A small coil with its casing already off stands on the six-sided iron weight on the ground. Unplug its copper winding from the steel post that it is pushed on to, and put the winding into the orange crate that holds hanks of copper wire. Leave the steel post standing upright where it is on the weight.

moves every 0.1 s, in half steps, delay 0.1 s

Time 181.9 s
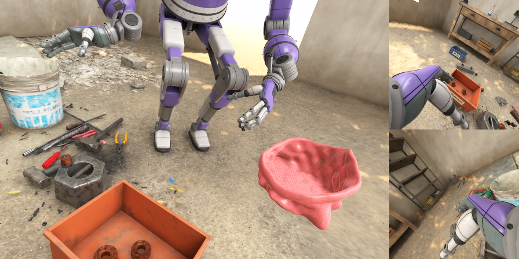C532 R416545406478537410404506526096t515488623i521606624m504606625r487607622e414478478 L542563394416554492481485597096t515512623i521394624m504394625r487393622e587512492

hold
R500506500 L500506500
R500518500e506516505 L500520500e517514497
R500534500e512530508 L500536500e527528494
R500546500e515540507 L500548500e526536492
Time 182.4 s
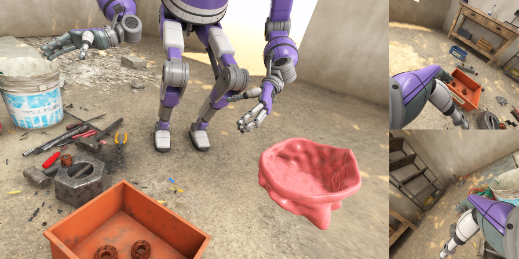C532 R416549406478537410404505526096t515488623i521606624m504606625r487607622e416481479 L542568394416554492481484597096t515512623i521394624m504394625r487393622e590516491

R500552500e517542505 L500550500e523534488
R500546500e514540502 L500546500e519532491
R501540498e510534502 L500540500e517532492
R500540500e514534504 L501538498e515530491
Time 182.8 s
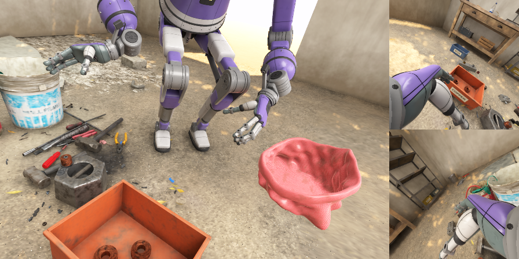C532 R416558406478537410404506526096t515488623i521606624m504606625r487607622e418488479 L542577394416554493481485597096t515512623i521394624m504394625r487393622e593521490

R500538500e515532507 L501536498e515528491
R500532500e515528507 L500532500e517524492
R499522502e513520510 L500522500e518518495
R499510502e511508509 L499510502e512506497
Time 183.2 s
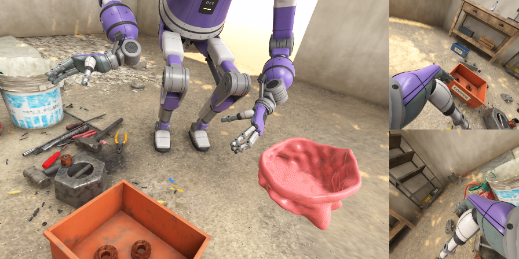C532 R416566406478537410404506526096t515488623i521606624m504606625r487607622e422496481 L542585394416554493481485597096t515512623i521394624m504394625r487393622e597528488

hold
hold
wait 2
Rm500499500
Ri498500500m500488501r500494501
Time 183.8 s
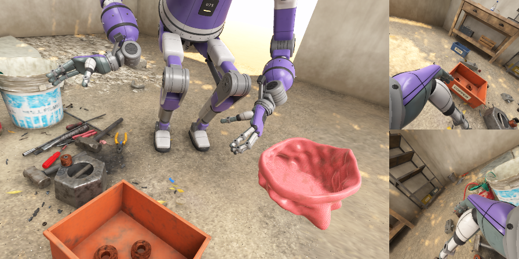C532 R416567407478537410404506526096t515488623i521606624m504606625r487607622e422496482 L542585394416554492481485597096t515512623i521394624m504394625r487393622e598528487

Ri496500500m500457488r500467498
Ri495500500m502442464r502438474
Rm502455454r502444453
Ri498500500m502479464r504468449
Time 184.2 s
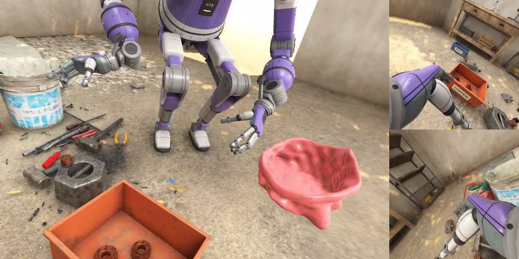C532 R416567406478537410404506526077t515488623i517605624m504554603r487557610e422496482 L542585394416554492481485597096t515512623i521394624m504394625r487393622e598528487

Rr502492471
Rm500498493
Rm500499496r500500495
hold
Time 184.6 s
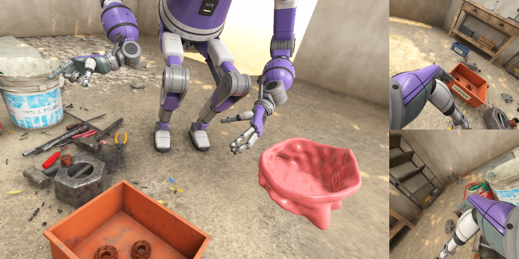C532 R416567406478537410404506526072t515488623i516605624m506544577r490540570e422496482 L542585394416554492481485597096t515512623i521394624m504394625r487393622e598528487

Li498500500m500512501r500507501
Li496500500m500543488r500533498
Li495500500m502559464r502562474
Lm502545454r502556453
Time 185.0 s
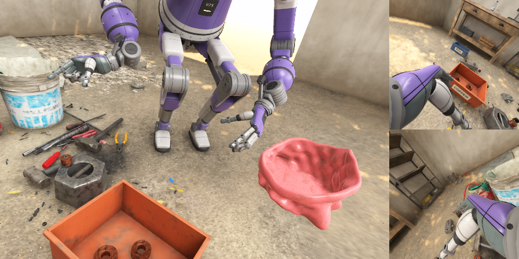C532 R416567406478537410404506526072t515488623i516605624m506543575r490540566e422496482 L542585394416554492481485597089t515512623i518395624m504423621r487414622e598528487

Li498500500m502521464r504532450
Lr502508471
Lm500502493
Lm500501496r500500495
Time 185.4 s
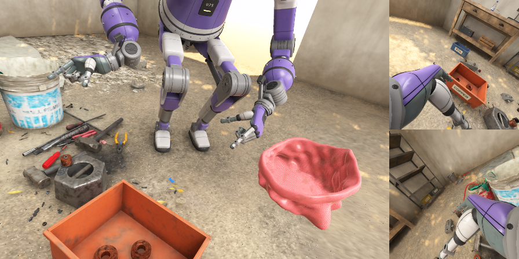C532 R416567406478537410404506526072t515488623i516605624m506543575r490540566e422496482 L542585394416554492481485597072t515512623i516395624m506456578r490460570e598528487

E507499
E529495
E561490
E593485
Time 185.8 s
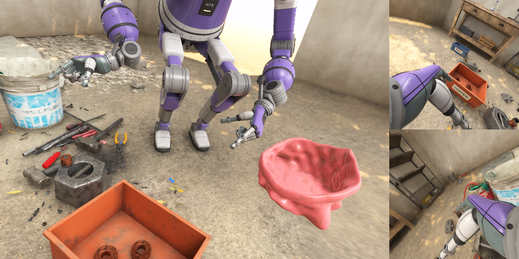C532 R416567406478537410404506526072t515488623i516605624m506543575r490540566e422496482 L542585394416554492481485597072t515512623i516395624m506457575r490460566e598528487

E615482
E621481
E609483
E580487
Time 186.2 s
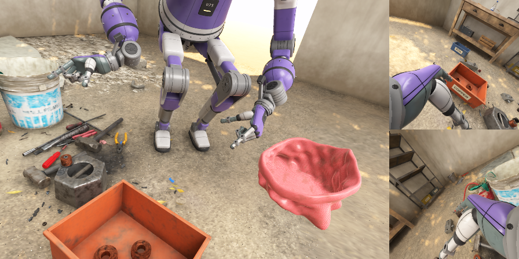C532 R416567406478537410404506526072t515488623i516605624m506543575r490540566e422496482 L542585394416554492481485597072t515512623i516395624m506457575r490460566e598528487

hold
hold
hold
hold
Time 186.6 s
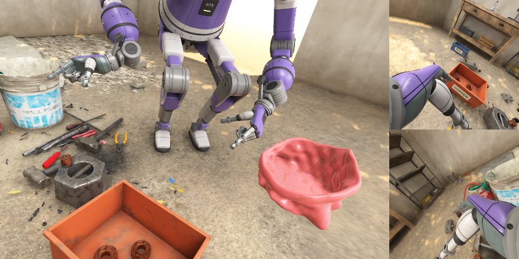C532 R416567406478537410404506526072t515488623i516605624m506543575r490540566e422496482 L542585394416554492481485597072t515512623i516395624m506457575r490460566e598528487

hold
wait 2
R503526501502502499500t500502501i500498501
R506554504504502500500t500509502i500492502m500500498r500500499
R507576506505504502500t500504501i499496501m500500499r499500500
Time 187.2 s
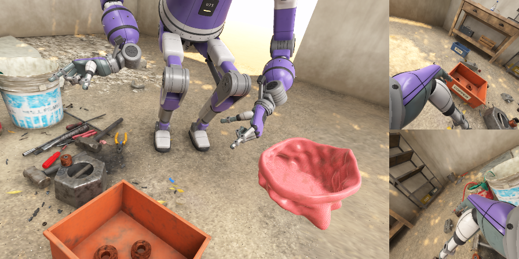C532 R417570407477538410404505527070t515488623i516604624m506543575r490540566e423498481 L542585394416554492481485597072t515512623i516395624m506457575r490460566e598528487

R507590506507506501500t500508502i500494502r499500500
R507598506508506499500t500518503i500484503m500500498r500500498
R506600504508504499500t500503500i500495500m500500501r501500500
R504598500509504501500i500500499
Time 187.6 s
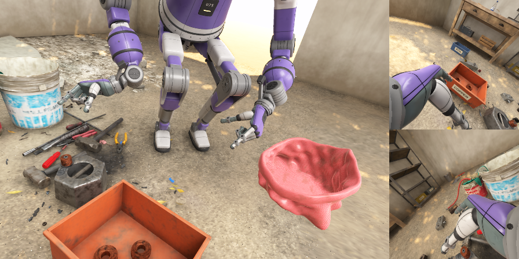C532 R418590408474542413405503530049t515503627i515591628m506543573r490540565e431511478 L542585394416554492481485597072t515512623i516395624m506457575r490460566e598528487

R505600496509506501500t500494498i500504498
R503598492508506499500t500499499i500500499r500500501
R501598491508506499500t500505499i500497499
R497588488509504501500t500508500i500497500
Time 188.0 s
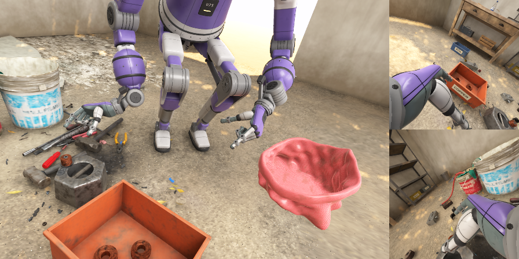C532 R419612407471545416406501534054t515499625i515592626m506543575r490540566e440526468 L542585394416554492481485597072t515512623i516395624m506457575r490460566e598528487

R496576486t500503500i500495500
R495556489504502500500t500505500i500494500
R496540491504502498500t500505500i500494500m500500499
R496520495t501518499i501484499m500500497r500500498
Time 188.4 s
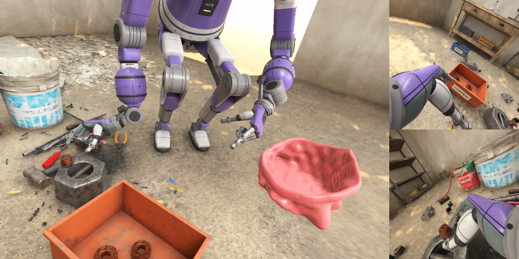C532 R418627404469547418406500535044t515505625i515586625m506543575r490540566e450536454 L542585394416554492481485597072t515512623i516395624m506457575r490460566e598528487

Rt500501500i499500500m501500500r499500500
Ri499503500m500500501
Ri499508500r500500501
R500500500
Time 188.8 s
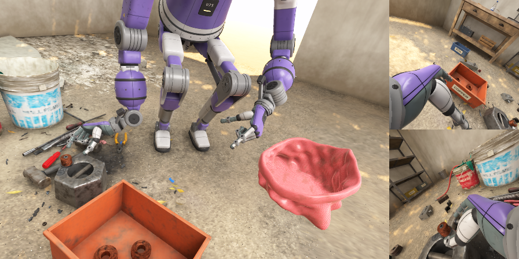C532 R417628404469548418406500535039t515510625i515584625m506543574r489540566e451538451 L542585394416554492481485597072t515512623i516395624m506457575r490460566e598528487

hold
R499500498t500501500i501499500
R496506491i500499500
R491512480t500503500i500498500
R487516469t500504500i500495500m500500499
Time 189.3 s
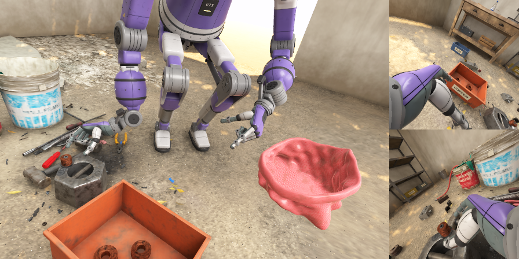C532 R417629402469549418406500535040t515509625i515585625m506543574r490540566e452538449 L542585394416554492481485597072t515512623i516395624m506457575r490460566e598528487

R483516464t500501500i500498500m501500500
R483512464t500503500i500496500
R486510467t500508499i501491499m500500497r500500497
R489506474t499500500i500499500m499500500r500500501
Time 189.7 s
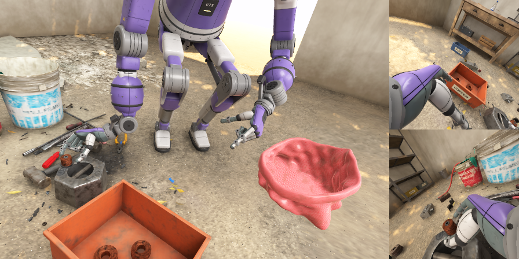C532 R414632396469548418406500535036t515511625i515581625m507543574r490540566e453540442 L542585394416554492481485597072t515512623i516395624m506457575r490460566e598528487

R493504483t500506500i500493500m499500500r500500499
R495504487t500501500i499500500m500500502r500500502
R498504490t500506500i500495500r500501500
R498502494t501517497i502484497m500500498r500501498
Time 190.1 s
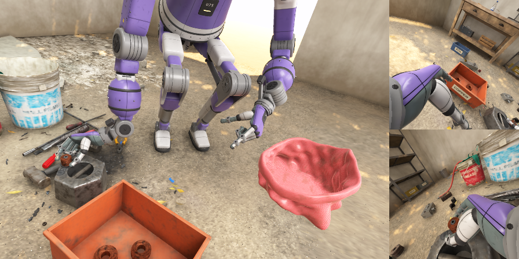C532 R412633391469548418406500535027t515517624i515575625m506543574r490540565e455541436 L542585394416554492481485597072t515512623i516395624m506457575r490460566e598528487

R500502494t500504500i500496500m500500501r500500501
R498502494t500503500i500498500m500500501r500499501
R498502496t500499501i499501501
R499502498t500502501i499498501
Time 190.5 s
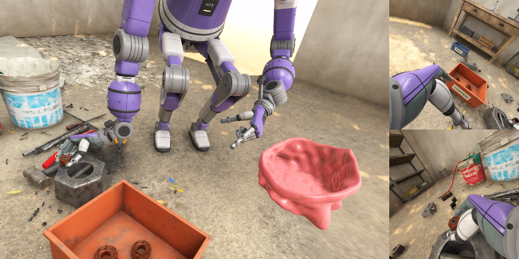C532 R411633390469549418407500536017t515524624i516569625m506543574r490540566e456542434 L542585394416554492481485597072t515512623i516395624m506457575r490460566e598528487

Rt500504500
Rt501509498i501492498m500500499r500500499
Rt502521494i503480494m500500497r500500497
Rt503530489i505472489
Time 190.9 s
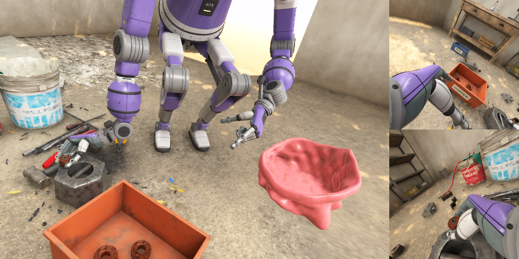C532 R411634390469549418406500535012t515528624i515566625m506543574r490540566e456542433 L542585394416554492481485597072t515512623i516395624m506457575r490460566e598528487

Rt503534485i505469485m500500497r500500497
Rt502530487i505474488m500500497r500500497
Rt502523492i504480492m500500497r500500497
Rt501521492m500500498r500500497
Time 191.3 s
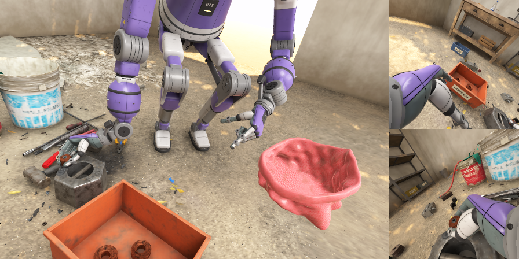C532 R411634390469549418407500535004t516533623i517560624m506544568r490540562e456542433 L542585394416554492481485597072t515512623i516395624m506457575r490460566e598528487

Rt501521492i502483493m500501498r500500497
Rt501522492
Ri501485494m500500499r500501498
hold
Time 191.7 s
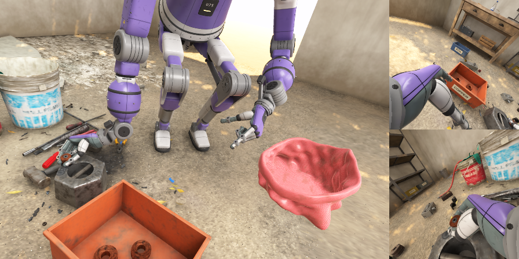C532 R411634390469549418407500536002t517534623i518557623m506546563r490540559e456542433 L542585394416554492481485597072t515512623i516395624m506457575r490460566e598528487

Rt502522492i502484494r500501498
hold
Rt502523491i502484493r500501499
hold
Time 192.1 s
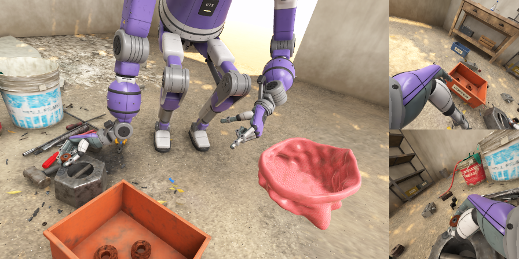C532 R411634390469549418407500536002t517534623i519557623m506546563r490541556e456542433 L542585394416554492481485597072t515512623i516395624m506457575r490460566e598528487

hold
R504482498r500502499 L502498495502500504500t500499500i500501500
R506462498 L504494490503500507500
R507448497t502524489i501483492 L505492487505498511500t500498501i500502501
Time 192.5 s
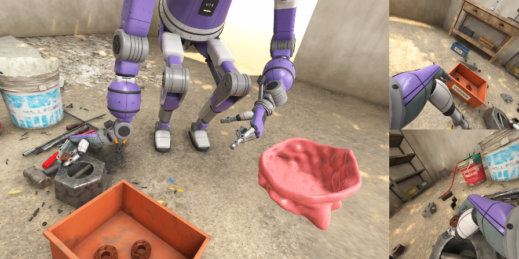C532 R412632389469549418407500535001t517534623i519556623m506546562r490542556e454541437 L542585394416553493481484597071t515512623i516395624m506457575r490460566e598528487

R522434491t501527488i501481491 L508490479506498515500
R535418485t501530486i502479489 L511486474508498518500t500497501i500502501
R549410482496494495500 L510482472509498520500i499502501
R555412477492488491500m500499502 L510484472509496522500t500497501i499502501
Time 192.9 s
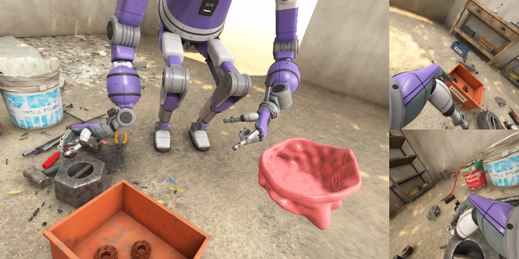C532 R418616387470549419406501535000t520535623i518554622m506546561r490544555e442532457 L544581389410542494483476596068t515509624i516397625m506457575r490460566e601529481

R561418474489482485500 L509484470509496522500t500494502i500506502m500500499r500500499
R566424472485476480500 L509484470509498522500t500498500i500502500
R572426470484472477500 L509482470509498522500t500496501i500503501
R574430469485472476500 L509482470509496522500t500488502i500511502m500500497r500500498
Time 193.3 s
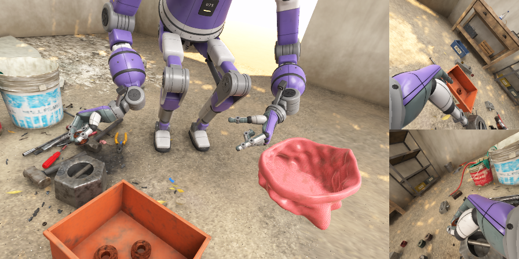C532 R432598381488546412403515521000t520535623i517554622m506546560r490544555e435524465 L545577382404527495486467593061t515505625i515402626m506457574r490460566e601531476

R576434470485474476500 L507482471509496522500t500498500i500502500m500499500r500500501
R576436470485474476500 L507482471509498522500t500495501i500506501m500500499r500500499
R577438467485472476500 L506482469509498522500t500508498i500493498m500500502r500500501
R581440466485472476500t499529486i504480490 L506484469511496521500t500502499i500499499
